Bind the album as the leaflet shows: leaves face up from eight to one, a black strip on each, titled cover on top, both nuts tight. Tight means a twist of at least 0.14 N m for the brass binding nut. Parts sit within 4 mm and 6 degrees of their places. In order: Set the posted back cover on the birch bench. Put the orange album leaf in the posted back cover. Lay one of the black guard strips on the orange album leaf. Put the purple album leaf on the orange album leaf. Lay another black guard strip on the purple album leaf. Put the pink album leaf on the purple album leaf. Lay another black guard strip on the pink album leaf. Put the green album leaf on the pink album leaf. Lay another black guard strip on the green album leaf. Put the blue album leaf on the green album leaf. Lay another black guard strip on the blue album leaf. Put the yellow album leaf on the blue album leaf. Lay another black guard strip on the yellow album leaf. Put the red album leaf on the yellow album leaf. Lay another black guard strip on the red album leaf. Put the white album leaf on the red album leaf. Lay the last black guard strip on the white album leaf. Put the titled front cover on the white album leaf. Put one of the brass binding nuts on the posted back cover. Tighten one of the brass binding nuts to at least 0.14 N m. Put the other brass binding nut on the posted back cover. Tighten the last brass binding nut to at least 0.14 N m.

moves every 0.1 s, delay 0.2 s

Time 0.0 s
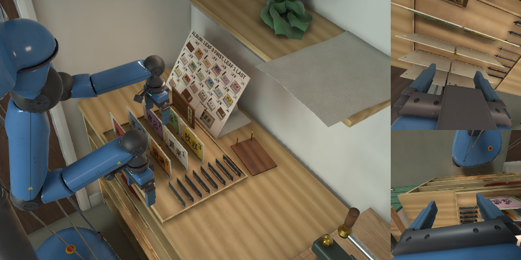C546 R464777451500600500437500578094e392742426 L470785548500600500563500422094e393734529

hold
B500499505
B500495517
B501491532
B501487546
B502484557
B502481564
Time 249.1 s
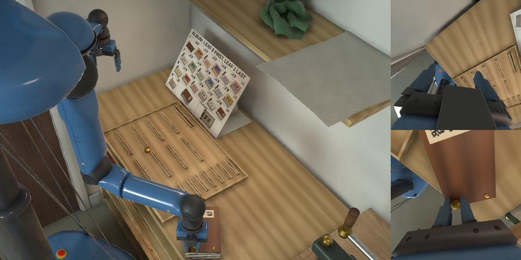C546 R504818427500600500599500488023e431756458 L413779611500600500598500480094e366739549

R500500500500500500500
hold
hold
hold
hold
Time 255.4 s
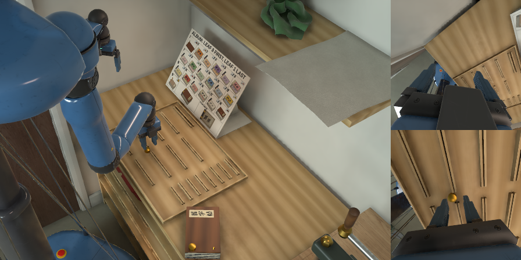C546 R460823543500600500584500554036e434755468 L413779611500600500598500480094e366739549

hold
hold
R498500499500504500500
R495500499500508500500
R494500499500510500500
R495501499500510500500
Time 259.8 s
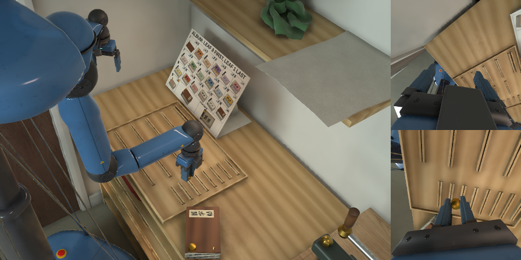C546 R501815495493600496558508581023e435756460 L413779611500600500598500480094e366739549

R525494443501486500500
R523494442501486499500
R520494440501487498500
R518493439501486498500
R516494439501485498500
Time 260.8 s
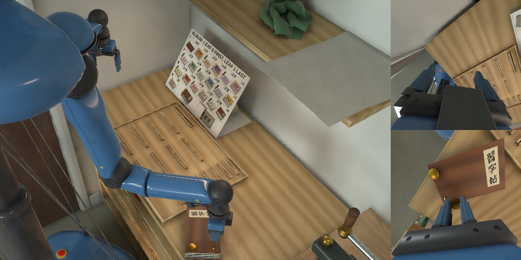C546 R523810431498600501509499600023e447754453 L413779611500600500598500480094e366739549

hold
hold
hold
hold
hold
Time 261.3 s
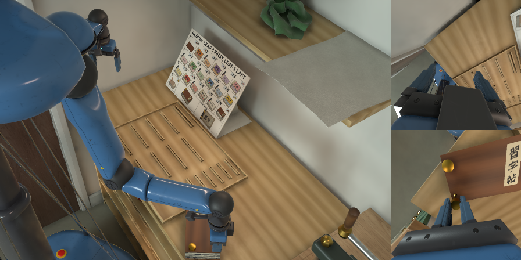C546 R524814426500600500504500600023e448754452 L413779611500600500598500480094e366739549

hold
R497500500500499500500
R494501501
R493502501
R495503500
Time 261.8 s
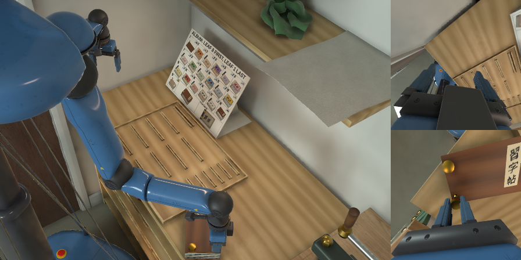C546 R523814426500600500503500600023e448754452 L413779611500600500598500480094e366739549

R497503499
R499503500
R500503500
R500503500
R500503500
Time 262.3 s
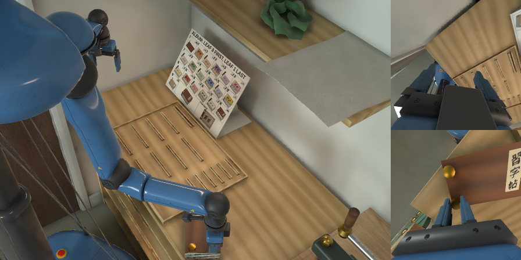C546 R521816426500600500503500600023e446754453 L413779611500600500598500480094e366739549

R500503500
hold
hold
R500500500500509500500
R500501501500526500500
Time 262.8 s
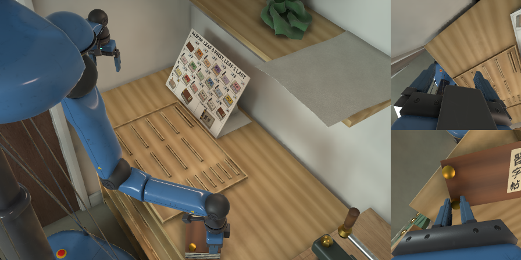C546 R521817426500600500503500600023e446754453 L413779611500600500598500480094e366739549

R500501501500538500500
R501501501500542500500
R501502501500542500500
R501501501500542500500
R501501501500542500500
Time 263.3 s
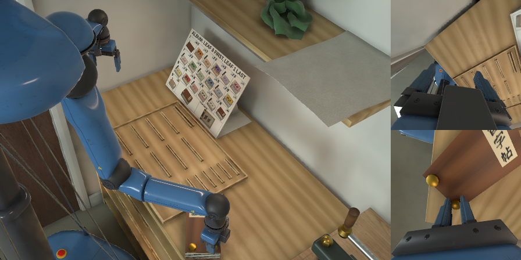C546 R521817427500600500558500581023e446754453 L413779611500600500598500480094e366739549

R501502501500541500500
R501502501500541500500
R502501501500541500500
R502501500500541500500
R502501500500542500500
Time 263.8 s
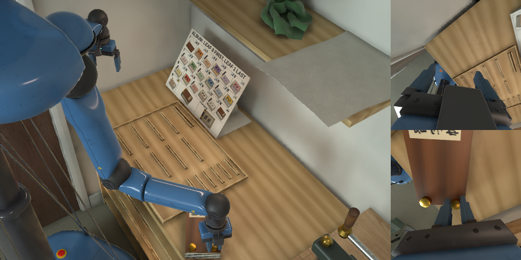C546 R522817427500600500599500514023e446754453 L413779611500600500598500480094e366739549

R502502500500542500500
R502501500500541500500
R502501500500541500500
R502502500500542500500
R502501500500542500500
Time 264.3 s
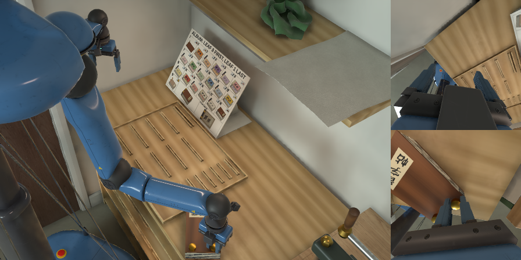C546 R522817427500600500579500439023e447754453 L413779611500600500598500480094e366739549

R502501499500541500500
R502501499500541500500
R502502499500542500500
R502502499500532500500
R502502500500515500500
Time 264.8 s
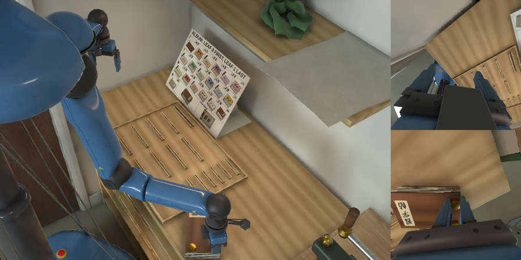C546 R522817426500600500511500401023e447754452 L413779611500600500598500480094e366739549

hold
hold
R501500500500500500500
hold
hold
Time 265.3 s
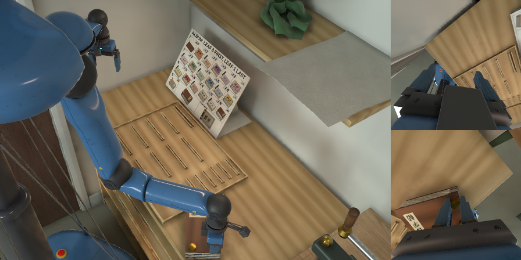C546 R522817426500600500488500401023e447754452 L413779611500600500598500480094e366739549

hold
R500500500500500500500
hold
hold
hold
R500500500500500500510
R500500500500500500508
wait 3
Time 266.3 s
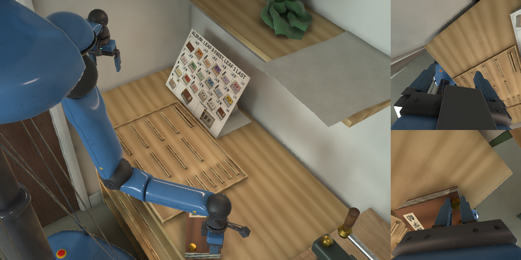C546 R522817426499600500488500401028e447754452 L413779611500600500598500480094e366739549

R500500500500486499500
R500501500501466499500
R499501500501453500500
R499500499500447500500
R499500500500444500500
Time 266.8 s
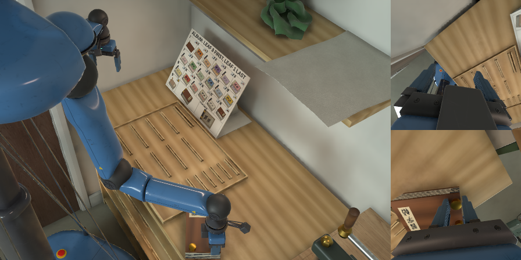C546 R522817427500600500513500401031e447754452 L413779611500600500598500480094e366739549

R499500500500442500500
R500500500500442499500
R500500500500442499500
R500500500500442500500
R500500500500442500500
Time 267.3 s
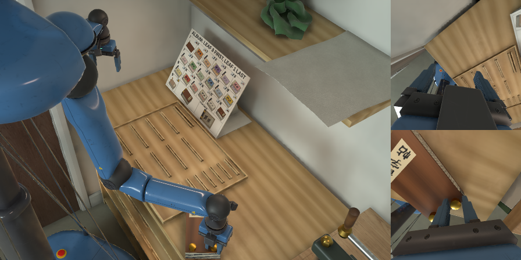C546 R522818426500600500593500464031e446754453 L413779611500600500598500480094e366739549

R500499500500442500500
R500499500500442500500
R500500500500442500500
R500500500500442500500
R500500499500442500500
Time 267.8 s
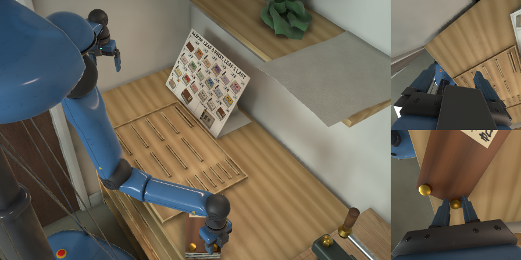C546 R522818426500600500572500569031e446754453 L413779611500600500598500480094e366739549

R500500499500442500500
R500500500500442500500
R500499500500442500500
R499499500500442500500
R499500500500442499500
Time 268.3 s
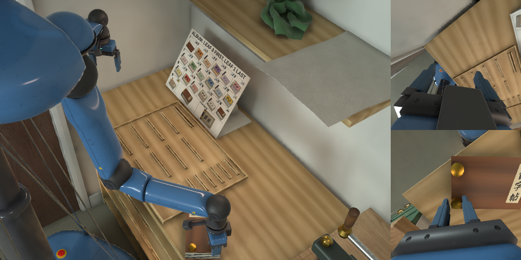C546 R522818426500600500469500595031e447754452 L413779611500600500598500480094e366739549

R500500500500442499500
R500500500500442500500
R500500500500442500500
R500500500500442500500
R500499500500442500500
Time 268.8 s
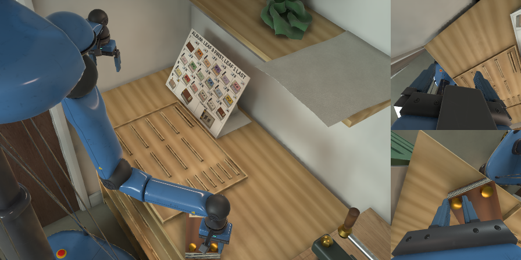C546 R522818426500600500401500514031e446754452 L413779611500600500598500480094e366739549

R500499500500442500500
R500500500500450499500
R500500500500472499500
R500500500500491500500
hold
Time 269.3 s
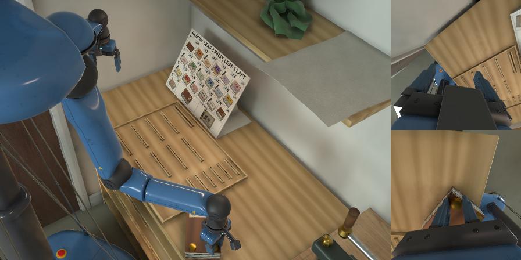C546 R522818426500600500441500420031e447754452 L413779611500600500598500480094e366739549

hold
R500499499500501500486
hold
hold
R499500500
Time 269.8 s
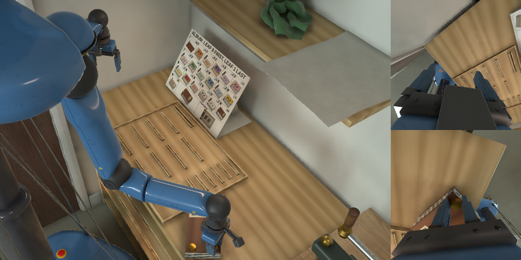C546 R522818426500600500447500415031e447754452 L413779611500600500598500480094e366739549

hold
hold
R499500500500507500500
R500500500500529500492
R500500500500550500500
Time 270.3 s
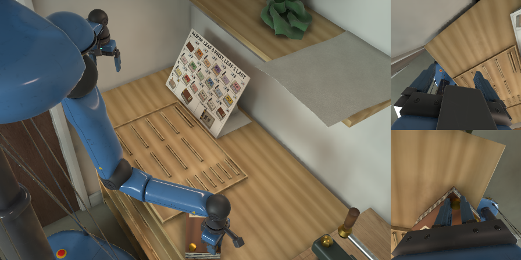C546 R522818426500600500447500415023e447754452 L413779611500600500598500480094e366739549

R500500501500557500500
R500500501500558500500
R500500501500558500500
R500500501500558500500
R501500501500558500500
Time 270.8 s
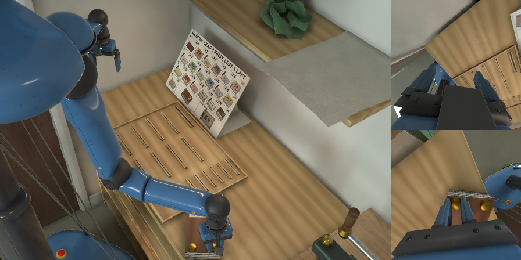C546 R522818426500600500401500486023e446754452 L413779611500600500598500480094e366739549

R501500501500558500500
R501500501500558500500
R501500501501558500500
R501500500501558500500
R502500500500558500500
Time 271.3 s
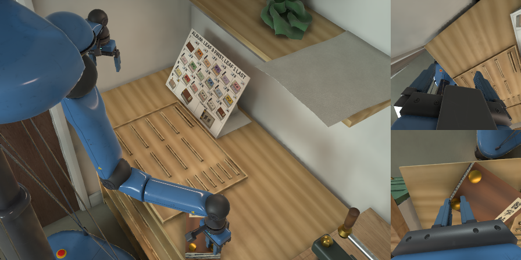C546 R521818426500600500445500583023e446754453 L413779611500600500598500480094e366739549

R502500500500558500500
R502500500500558500500
R502500499500558500500
R502500499500558500500
R501500499500558500500
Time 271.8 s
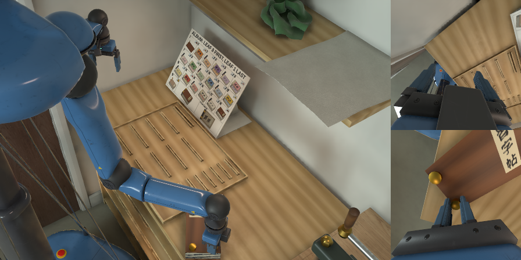C546 R521818427500600500551500586023e446754453 L413779611500600500598500480094e366739549

R501500499500558500500
R501500499500558500500
R501500499500558500500
R500500499500558500500
R500500499500558501500
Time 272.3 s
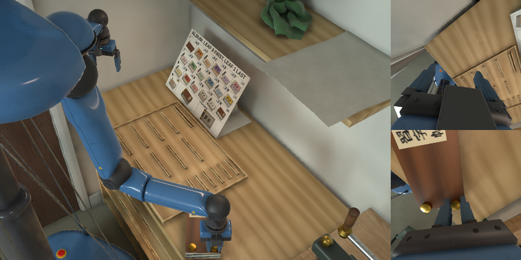C546 R522818427500600501600500492023e446754453 L413779611500600500598500480094e366739549

R500500499500558501500
R499500499500558501500
R499500499500558500500
R499500499500551501500
R499500499500528501500
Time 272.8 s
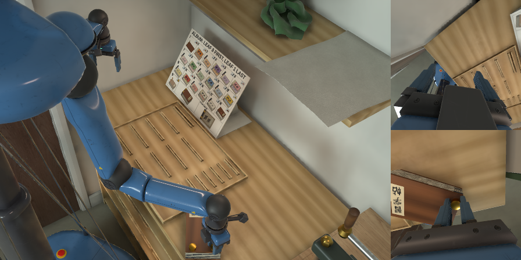C546 R522818427500600501536501407023e447754452 L413779611500600500598500480094e366739549

R499500500500508500500
R499500500500501500500
hold
R499500500500500500510
R499500500500500500508
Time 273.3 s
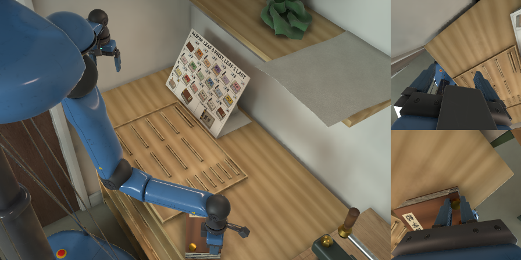C546 R522818426500600501489501401023e447754452 L413779611500600500598500480094e366739549

hold
hold
R500500500500492500500
R500500500500470500500
R501499500500451500500
R501499500500443500500
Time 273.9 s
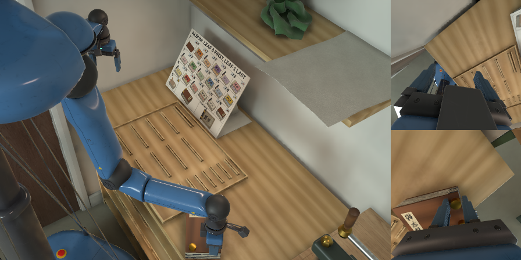C546 R522818426500600501494501400031e446754452 L413779611500600500598500480094e366739549

R500500500500442500500
R499500499500442499500
R499500499500442499500
R500499500500442500500
R500499500500442500500
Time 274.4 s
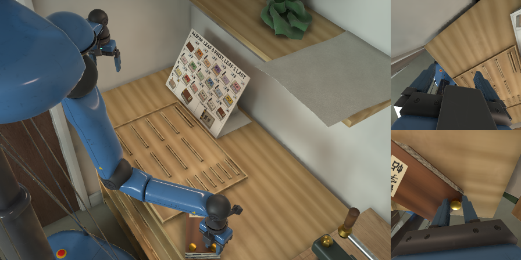C546 R522818426500600500583500445031e446754453 L413779611500600500598500480094e366739549

R500500500500442500500
R500500500500442500500
R500500500500442500500
R500500500500442500500
R500500500500442500500
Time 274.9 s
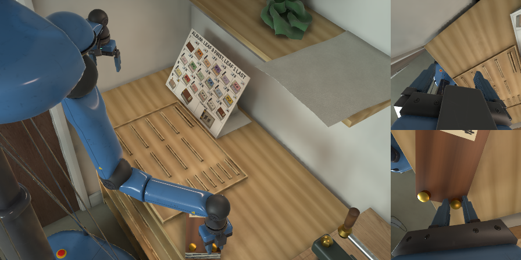C546 R522818426500600500586500551031e446754453 L413779611500600500598500480094e366739549

R500499500500442500500
R500499500500442500500
R500500500500442500500
R500500500500442500500
R500500500500442500500
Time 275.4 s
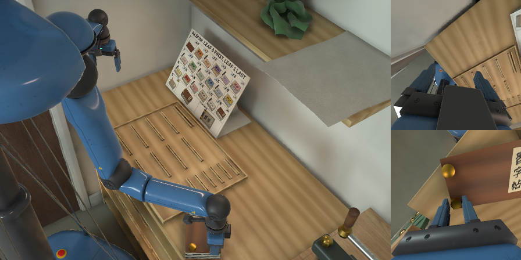C546 R522818426500600500491500600031e447754452 L413779611500600500598500480094e366739549

R500500500500442500500
R500500500500442500500
R500499500500443499500
R500499500500443499500
R499500499500442500500
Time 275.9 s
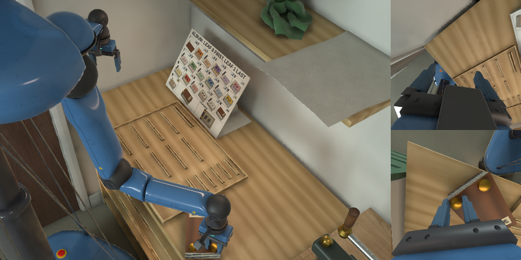C546 R522818426500600500406500535031e447754452 L413779611500600500598500480094e366739549

R499500499500442500500
R500500500500442500500
R500500500500449500500
R500499500500471500500
hold
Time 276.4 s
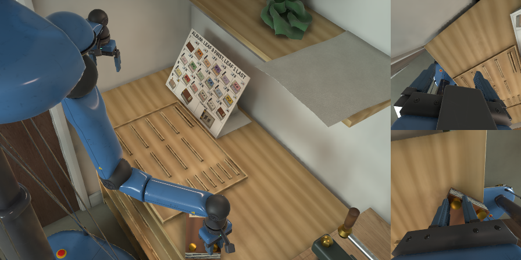C546 R522818426500600500427500432031e446754453 L413779611500600500598500480094e366739549

R500500500
hold
R500500500500500500486
hold
hold
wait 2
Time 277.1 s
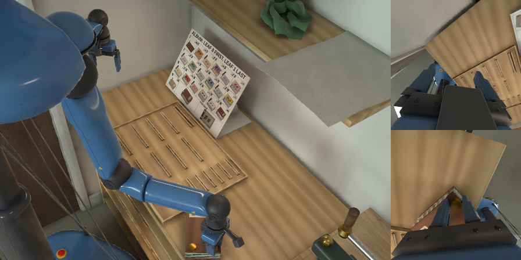C546 R522818426500600500447500415031e447754453 L413779611500600500598500480094e366739549

hold
R500499500500508500500
R500500500500530500493
R500500500500550500500
R500500500500557500500
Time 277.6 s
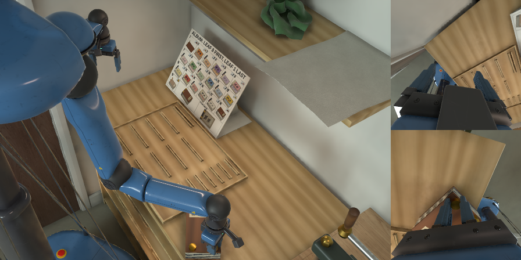C546 R522818426500600500443500418023e447754452 L413779611500600500598500480094e366739549

R500500500500558500500
R500500500500558500500
R500500500500558500500
R500500500500558500500
R500500500500558500500
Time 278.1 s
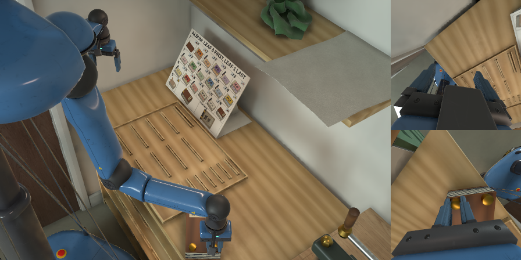C546 R522818426500600500400500509023e446754453 L413779611500600500598500480094e366739549

R501500500500558500500
R501500500500558500500
R501500500500558500500
R501500500500558500500
R501500500500558500500
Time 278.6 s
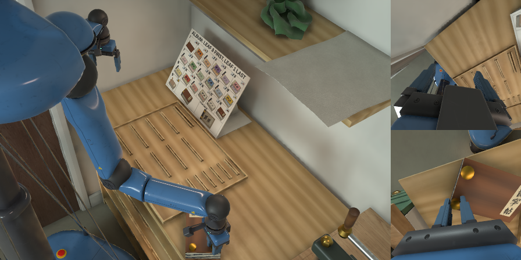C546 R522818426500600500465500594023e446754453 L413779611500600500598500480094e366739549

R501500500500558500500
R501500500500558500500
R501500499500558500500
R501500499500558500500
R501500499500558500500
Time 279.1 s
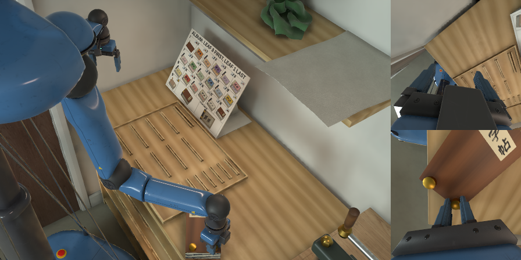C546 R522818427500600500569500573023e446754453 L413779611500600500598500480094e366739549

R500500499500558500500
R500500499500558500500
R500500499500558500500
R500500499500558500500
R500500499500558500500
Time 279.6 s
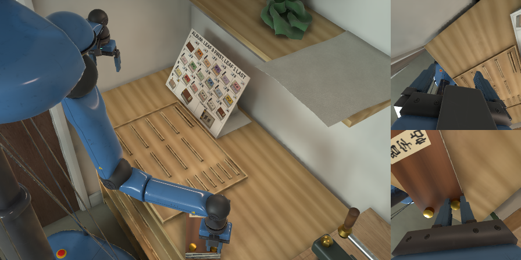C546 R522818427500600500595500470023e446754453 L413779611500600500598500480094e366739549

R500500499500559500500
R500500500500558500500
R500500500500551500500
R500499500500529500500
hold
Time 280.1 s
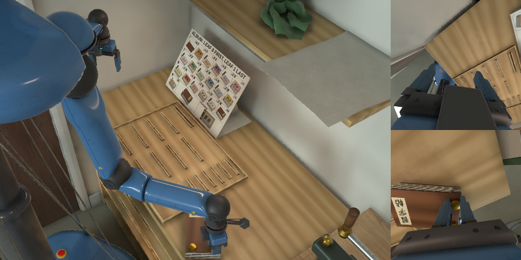C546 R522818426500600500514500401023e446754453 L413779611500600500598500480094e366739549

hold
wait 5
R500499500500500500510
R500499500500500500508
hold
hold
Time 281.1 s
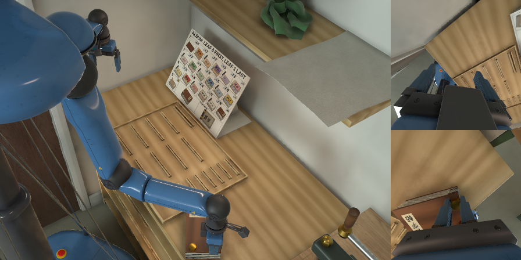C546 R522818426500600500489500401023e446754453 L413779611500600500598500480094e366739549

hold
hold
R499500499500493500500
R499500499500470500500
R500499500500450500500
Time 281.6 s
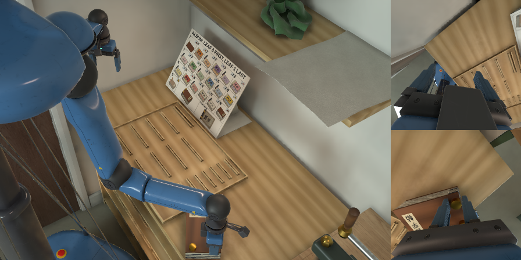C546 R522818426500600500491500400031e446754453 L413779611500600500598500480094e366739549

R500499500500443500500
R500500500500442500500
R500500500500442500500
R500500500500442500500
R500500500500442500500
